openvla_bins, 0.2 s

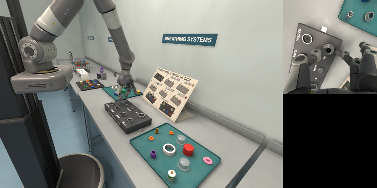R -125 13 955, -12 87 49, 59 -33 73, 32, tips 0 -28 176, 30 99 175, 0 27 178, -30 99 175. Base. Camera 487, 4 -92 -39

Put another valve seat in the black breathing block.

127 110 154 123 163 138 59 128 128 128 128 138 121 128 128 128 128 135 123 128 128 128
